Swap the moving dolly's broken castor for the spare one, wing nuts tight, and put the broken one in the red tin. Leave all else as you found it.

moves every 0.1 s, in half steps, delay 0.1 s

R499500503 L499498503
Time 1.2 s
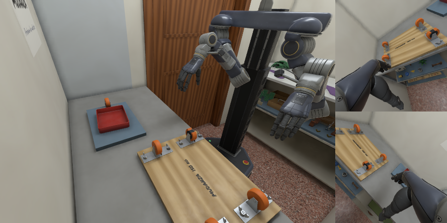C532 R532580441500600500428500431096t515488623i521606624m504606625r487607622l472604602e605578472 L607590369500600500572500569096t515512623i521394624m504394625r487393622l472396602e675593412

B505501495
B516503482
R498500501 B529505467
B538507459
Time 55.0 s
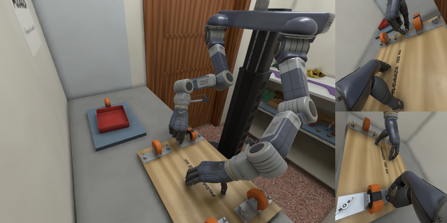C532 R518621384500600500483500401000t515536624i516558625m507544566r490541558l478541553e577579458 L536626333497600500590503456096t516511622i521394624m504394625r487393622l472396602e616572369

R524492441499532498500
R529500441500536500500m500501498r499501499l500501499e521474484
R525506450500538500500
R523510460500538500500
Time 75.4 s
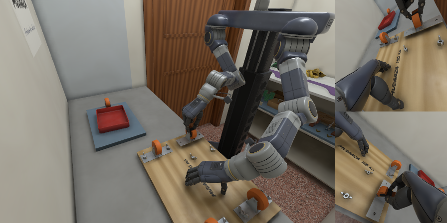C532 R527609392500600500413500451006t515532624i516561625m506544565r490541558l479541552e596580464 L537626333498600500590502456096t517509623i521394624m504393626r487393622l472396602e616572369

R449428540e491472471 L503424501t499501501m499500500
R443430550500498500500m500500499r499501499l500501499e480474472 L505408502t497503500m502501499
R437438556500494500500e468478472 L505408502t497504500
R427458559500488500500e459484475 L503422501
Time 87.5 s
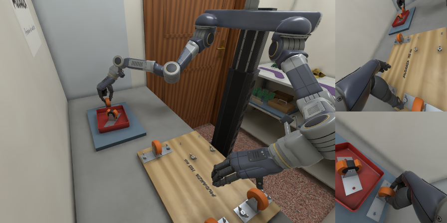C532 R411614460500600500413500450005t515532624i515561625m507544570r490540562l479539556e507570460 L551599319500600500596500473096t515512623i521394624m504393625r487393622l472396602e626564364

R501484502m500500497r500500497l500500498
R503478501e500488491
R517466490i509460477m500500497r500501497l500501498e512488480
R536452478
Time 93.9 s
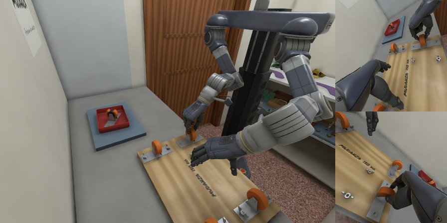C532 R529614391498600498413497450005t515533624i515561626m507545563r490542556l478541551e597584468 L538599332500600500590500457096t515512623i521394624m504393625r487393622l472396602e619564364

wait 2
Rt502521492i504478491
Rt500499500i500499500
Rt500499500i500502500
Rt500498500i500503500
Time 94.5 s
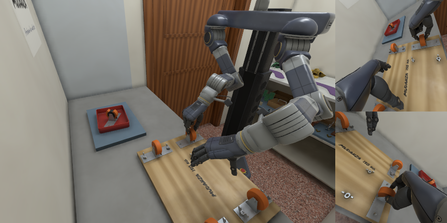C532 R529614391498600498413497451008t515530624i515563626m507545563r490542556l478541551e597584468 L538599332500600500590500457096t515512623i521394624m504393625r487393622l472396602e619564364

Rt500497500i500503500
Rt500492500i500507500m500500502r500499502l500499502
Rt500492500i500507499m500497504r501497503l500499504
Rt500495500i500505499m500498508r500499506l500499503
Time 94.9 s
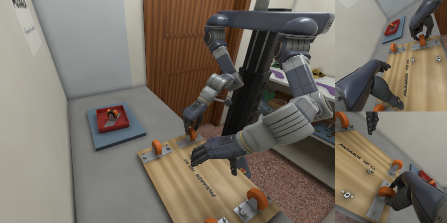C532 R529614391498600498413497451017t515524624i515570626m507544565r490541558l478540553e597584468 L538599332500600500590500457096t515512623i521394624m504393625r487393622l472396602e619564364

Rt500499500i500501500m499499507r500499504l501499505
Rt500501500i500499500m499501506r500500503l501499504
R501496502m500501504r500500502l501499504
R501494502r500500502l500500502
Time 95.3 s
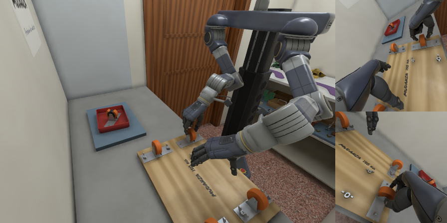C532 R529614391498600498413497451019t515523624i515571625m506543572r490540562l479539558e597584468 L538599332500600500590500457096t515512623i521394624m504393625r487393622l472396602e619564364

R502482499r500500502
R505462493500498500500r500500502l500500501
R515460469500490500500r500500502
R526478435502480499500
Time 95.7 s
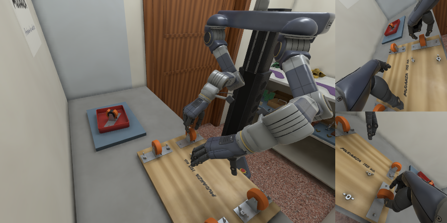C532 R530609389498600498414497449018t515523624i515570625m507543574r490540565l478539559e597582466 L538599332500600500590500457096t515512623i521394624m504393625r487393622l472396602e619564364

R516508418502472499500
R490534421501468497500e457470460
R470546434501468497500e447474463
R465544449499472498500
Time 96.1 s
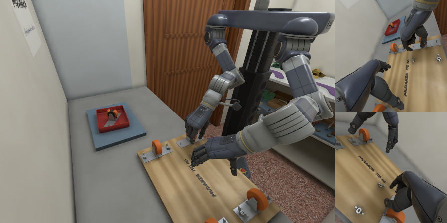C532 R531612372500600500427500432018t515523624i515570625m507543574r490540566l479539560e591575458 L538599332500600500590500457096t515512623i521394624m504393625r487393622l472396602e619564364

R473532467497482499500
R489514488498492501500
R500502500498498501500
hold
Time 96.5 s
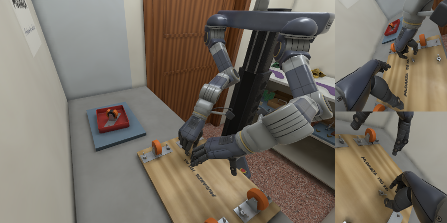C532 R526618366500600500435500424018t515523624i515570625m507543574r490540566l479539560e583572454 L538599332500600500590500457096t515512623i521394624m504393625r487393622l472396602e619564364

hold
hold
hold
R498500505
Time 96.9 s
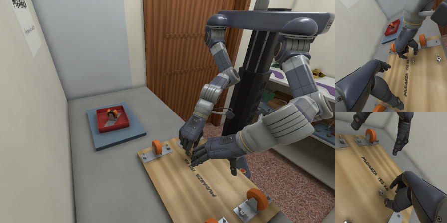C532 R527618366500600500435500424018t515523624i515570625m507543574r490540566l479539560e583573454 L538599332500600500590500457096t515512623i521394624m504393625r487393622l472396602e619564364

hold
hold
hold
R507516496t500505500i500496500
R516534491500502500500
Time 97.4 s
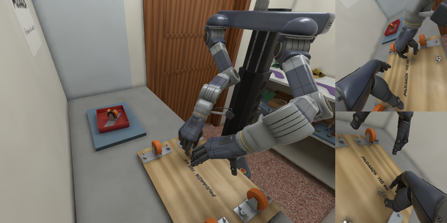C532 R526618366500600500435500424018t515523624i515570625m507543574r490540566l479539560e583573454 L538599332500600500590500457096t515512623i521394624m504393625r487393622l472396602e619564364

R513534495
R504524500t500504500i500496500
Rt500504500
R500502504i500496500
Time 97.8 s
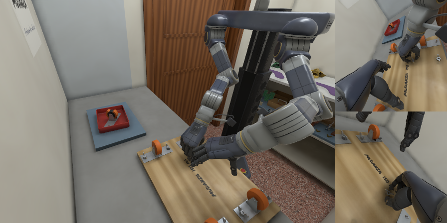C532 R529625364500600500434500425011t515529624i515566625m507543574r490540566l479539560e581574454 L538599332500600500590500457096t515512623i521394624m504393625r487393622l472396602e619564364

Rt500504500i500496500
Rt500504500i500496500
Ri500495500
Rt500504500i501495500
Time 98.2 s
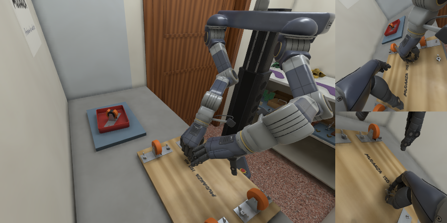C532 R528625364500600500434500425004t515534624i515562626m507543574r490540566l479539560e581574455 L538599332500600500590500457096t515512623i521394624m504393625r487393622l472396602e619564364

Rt500504500i501494500
Rt500502500i501493500
Rt500503499i501494498
Rt500509497i501490496m500500498r500501498l500500498
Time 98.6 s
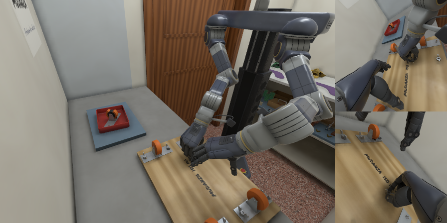C532 R528625364500600500434500425002t515535625i516560627m507543574r490540566l479539560e581574455 L538599332500600500590500457096t515512623i521394624m504393625r487393622l472396602e619564364

Rt501514495i502485494m500500497r500500497l501500497
Rt501515495
Ri503485495m500500497r500500497l501501497
Rm500500497r500500497
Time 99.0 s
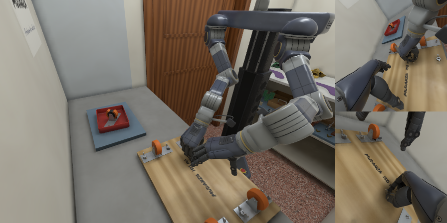C532 R528625364500600500434500425000t515536624i516559626m507543571r490540563l479539557e581574455 L538599332500600500590500457096t515512623i521394624m504393625r487393622l472396602e619564364

Rm500500497l500500498
R502498503m500500497r500500497l500500498
R502482503
R500466504500498500500t502514495m500500497r500501497l500501498
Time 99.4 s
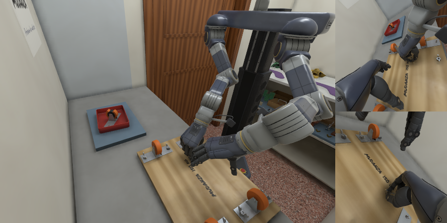C532 R529625364500600500434500425000t515536624i517558626m507544568r490540560l479540554e582574454 L538599332500600500590500457096t515512623i521394624m504393625r487393622l472396602e619564364

R495464507498486501500
R491474512497474499500t503515495m500500497r500501498l500501498
R486486517499470498500
R486492519500468500500e491498496
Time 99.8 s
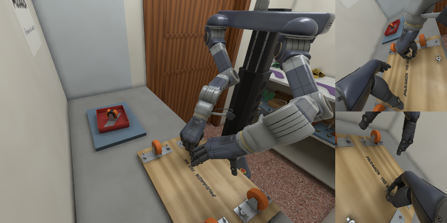C532 R527619366500600499444499417000t515536624i517559626m507544565r490541557l478541552e582574455 L538599332500600500590500457096t515512623i521394624m504393625r487393622l472396602e619564364

R487494518500466500500m500501499r499501499l500501499
R489494517500464500500
R486494519500466500500
R487494521500466500500
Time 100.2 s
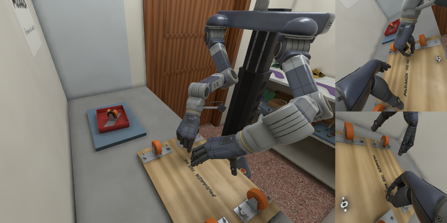C532 R524618369500600500468500405000t516536624i517559626m507545563r490542556l478542551e579574454 L538599332500600500590500457096t515512623i521394624m504393625r487393622l472396602e619564364

R486496524500466500500
R484498529500466500500
R477502549500466500500
R470508565500468500500
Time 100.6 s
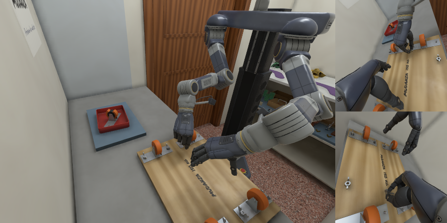C532 R521618375500600500493500400000t516536624i517559626m507545563r490542556l478542551e574576455 L538599332500600500590500457096t515512623i521394624m504393625r487393622l472396602e619564364

R466516553499478498500e473506506
R469518531499488498500
R482510512
hold
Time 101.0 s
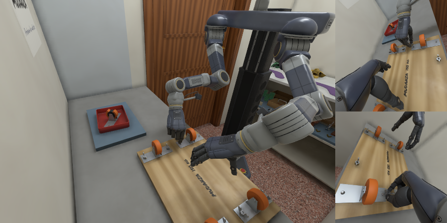C532 R514621384500600499508499400000t516536624i517559626m507545563r490542556l478542551e569577456 L538599332500600500590500457096t515512623i521394624m504393625r487393622l472396602e619564364

R501498502
hold
hold
Rt503514495r500501499
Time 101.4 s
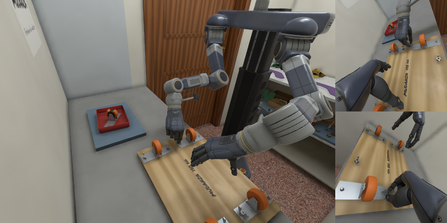C532 R514621384500600500508499400000t516536624i517559626m507545563r490542556l478542551e569577456 L538599332500600500590500457096t515512623i521394624m504393625r487393622l472396602e620564364

R502498503
R506498503
R510498506498500501500
R510498506
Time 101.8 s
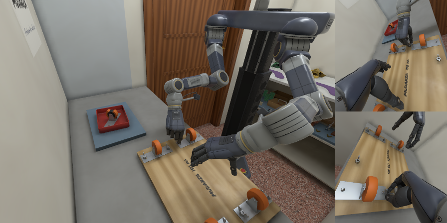C532 R515621384500600499508499400000t517536624i517559626m507545563r490543555l478542551e570578457 L538599332500600500590500457096t515512623i521394624m504393625r487393622l472396602e619564364

R510498506497500499500
R509496504
R506498503497500499500
R505498504
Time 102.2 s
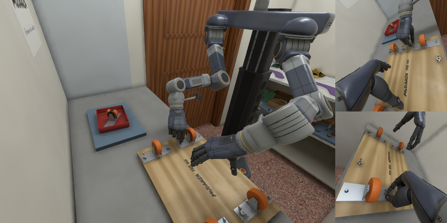C532 R516621385500600498508498400000t517536624i517559626m507545563r490543555l478542551e572579457 L538599332500600500590500457096t515512623i521394624m504393625r487393622l472396602e619564364

R502500503
R502502503
R501504502
R501506502
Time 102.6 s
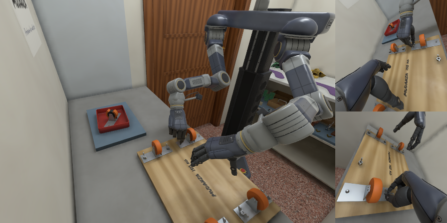C532 R517621385501600497508497400000t517536624i517559626m507545563r490543555l478542551e572579458 L538599332500600500590500457096t515512623i521394624m504393625r487393622l472396602e619564364

R499506503
R500506504
R500508504
R502506503
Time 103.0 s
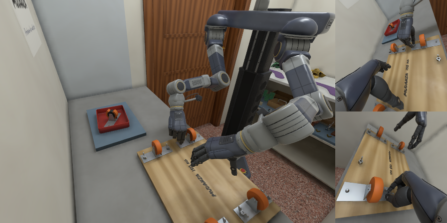C532 R517623385500600497508497400000t517537624i517559626m507545563r490543555l478542551e572580458 L538599332500600500590500457096t515512623i521394624m504393625r487393622l472396602e619564364

hold
R502500503
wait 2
Rt501510497i501488496
Rt500503499i500496499
Rt500499500i500501500
Rt500498500i500502500
Rt500497500i500503500
Rt500496500i500504500
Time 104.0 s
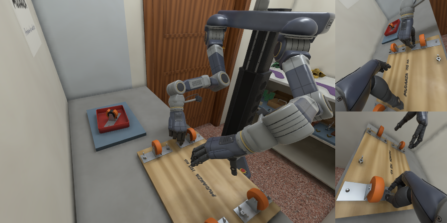C532 R517624385501600497508497400003t517535624i516561626m507545563r490543555l478542551e572580458 L538599332500600500590500457096t515512623i521394624m504393625r487393622l472396602e619564364

Rt500490500i500510499m500500502r500499504l500498504
Rt499491500i499508499m500499507l500499503
Rt499493500i499505499m499499509r500498507l501498506
Rr500499503l501500503
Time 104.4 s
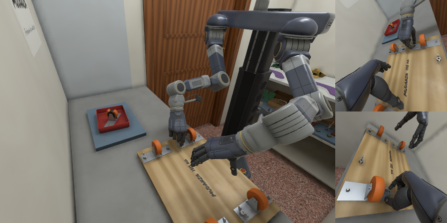C532 R517624385501600497508497400015t516527624i516569626m507544565r490542558l478541553e572580458 L538599332500600500590500457096t515512623i521394624m504393625r487393622l472396602e619564364

R501496502m500500505l500500503
R501494502m500500502r500500502l500500502
R501490502m500500502
R503470498500502500500
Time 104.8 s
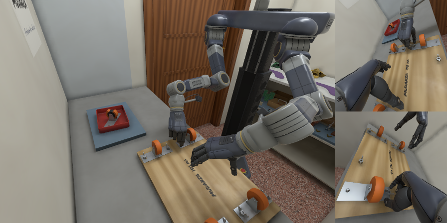C532 R517623385501600497508497400018t516524624i515571625m506543573r490541563l478540558e572580458 L538599332500600500590500457096t515512623i521394624m504393625r487393622l472396602e619564364

R509454491500506500500r500500502l501500501
R519460473500518500500r500500502
R529476457500532500500e530482488
R535486448500538500500r500500501l500499501e534480488
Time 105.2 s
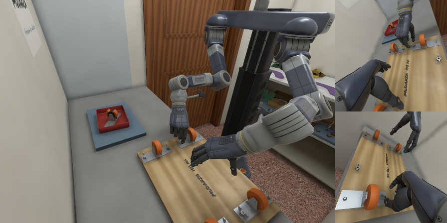C532 R520616380500600497498497400018t516524624i515571625m506543574r490540565l479540559e576577456 L538599332500600500590500457096t515512623i521394624m504393625r487393622l472396602e619564364

R537490447500538500500
R535494460500538500500
R537496477500538500500
R539500497500536500500
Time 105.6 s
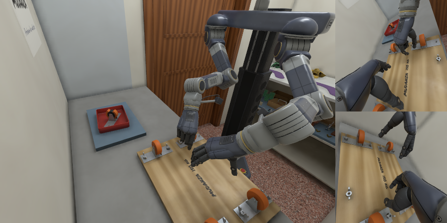C532 R527614370500600498469498405018t516524624i515571625m506543574r490540566l478539560e584574455 L538599332500600500590500457096t515512623i521394624m504393625r487393622l472396602e619564364

R539504513500536500500
R538506520502538499500
R540506523502538499500
R540506523500538500500
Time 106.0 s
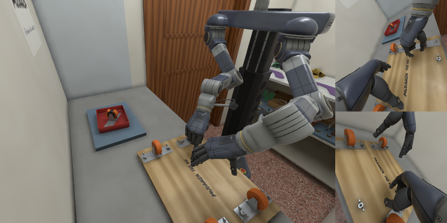C532 R535615371500600498447499415018t516524624i515571625m506543574r490540566l478539560e590576459 L538599332500600500590500457096t515512623i521394624m504393625r487393622l472396602e619564364

R538508523500538500500
R538508523502538499500e530498513
R539506522502538499500
R537504521502534499500
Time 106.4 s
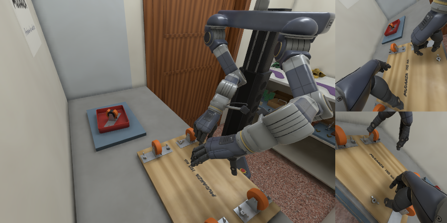C532 R543617376500600499425499434018t516524624i515571625m506543574r490540566l478539560e598578464 L538599332500600500590500457096t515512623i521394624m504393625r487393622l472396602e619564364

R528504517502526499500
R515502510500514500500
hold
hold
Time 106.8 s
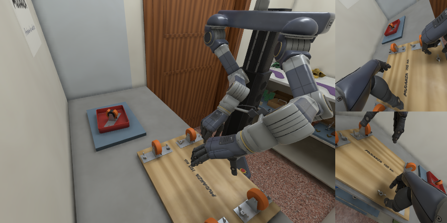C532 R549618379500600499413499450018t516524624i515571625m506543574r490540566l478539560e601578466 L538599332500600500590500457096t515512623i521394624m504393625r487393622l472396602e619564364

hold
R510518492502502499500t499504500i499496500
R519536485502504499500
R516534487t500504500i500496500
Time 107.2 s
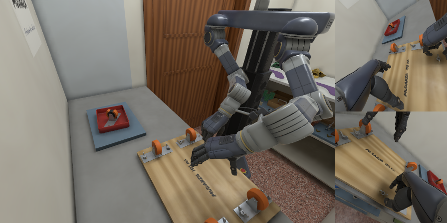C532 R551621377500600500413500451015t515526624i515569625m506543574r490540566l478539560e601578465 L538599332500600500590500457096t515512623i521394624m504393625r487393622l472396602e619564364

R507524496t500504500i500495500
R501514502t500504500i500495500
Rt500504500i500495500
R502500503t500504500i501495500
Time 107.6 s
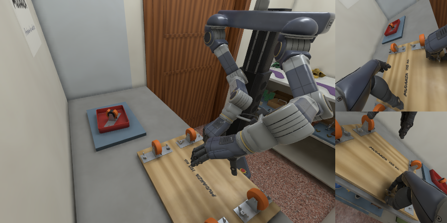C532 R552625376500600500412500452008t515531624i515564626m506543574r490540566l478539560e599578465 L538599332500600500590500457096t515512623i521394624m504393625r487393622l472396602e619564364

Rt500504500i501494500
Rt500504500i501494500
Rt500504500i501493499
Rt500504500i501492499
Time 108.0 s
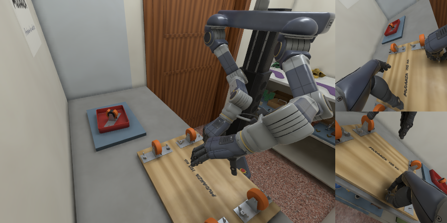C532 R552625376500600500412500452003t515535624i516562626m506543574r490540566l478539560e599578465 L538599332500600500590500457096t515512623i521394624m504393625r487393622l472396602e619564364

Rt500501500i500495499
Rt500506498i501491497m500500499r500500499l500500499
Rt501511496i502486495m500500497r500500497l501500497
Rt502515494i503484494
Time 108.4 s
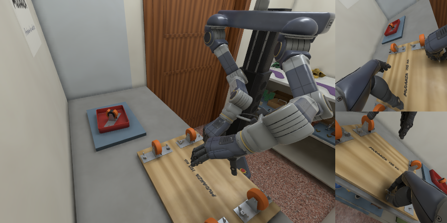C532 R552625376500600500412500452001t515535625i516559626m506543574r490540565l478539559e599579465 L538599332500600500590500457096t515512623i521394624m504393625r487393622l472396602e619564364

Rm500500497r500500497l501501497
Ri503484494m500500497r500500497l501501497
Rm500500497
Rm500500497r500500497l500500498
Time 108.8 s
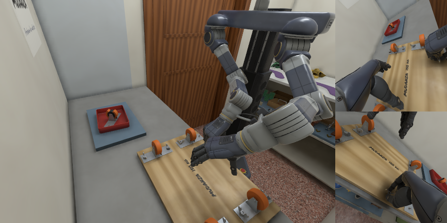C532 R552625376500600500412500452000t515536624i516559626m506544569r490540561l479540555e599579465 L538599332500600500590500457096t515512623i521394624m504393625r487393622l472396602e619564364

R502498503m500500497r500501497l500500498
R502480503
R499462507500504500500t501514496m500500497r500501498l500501498
R496464514498516501500
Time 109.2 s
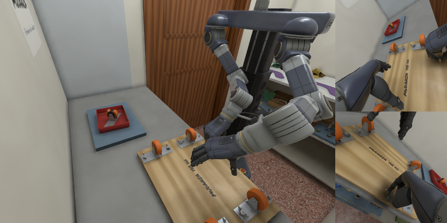C532 R552621376500600500412500453000t515536624i516558626m506544566r490541558l479540553e600578464 L538599332500600500590500457096t515512623i521394624m504393625r487393622l472396602e619564364

R496478523500528500500m500500497r500501498e510486492
R495488528500534500500e509486491
R495492528500536500500t502515495i502485495m500501498l500501499
R493494529500538500500r499501499
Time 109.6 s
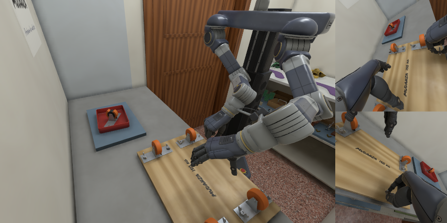C532 R551618381500600499404500472000t515536624i516558626m506544564r490542557l478541552e602576464 L538599332500600500590500457096t515512623i521394624m504393625r487393622l472396602e619564364

R494494531500538500500
R494494531500538500500
R489494534500536500500
R471500551502536499500
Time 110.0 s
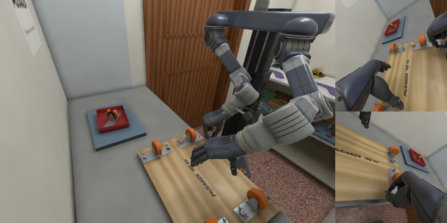C532 R550617387500600499400500501001t515536624i516558626m506545563r490543556l478542551e602575463 L538599332500600500590500457096t515512623i521394624m504393625r487393622l472396602e619564364

R457508567502534499500
R466516567500524500500e503520519
R482518554501512502500
R494512531501506502500
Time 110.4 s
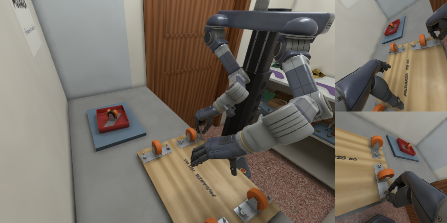C532 R542620399500600499402501522001t515536624i516558626m506545563r490543556l478542551e602578465 L538599332500600500590500457096t515512623i521394624m504393625r487393622l472396602e619564364

Rt503515495
hold
hold
hold
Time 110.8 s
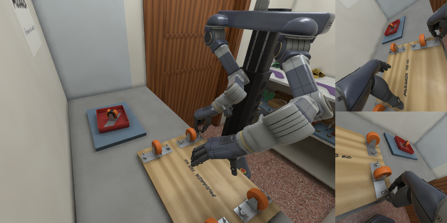C532 R542621402500600500403500524001t516536624i516558626m506545563r490543556l478542551e603579467 L538599332500600500590500457096t515512623i521394624m504393625r487393622l472396602e619564364

R500498500
R500498496
R501498493501500502500
R501498493
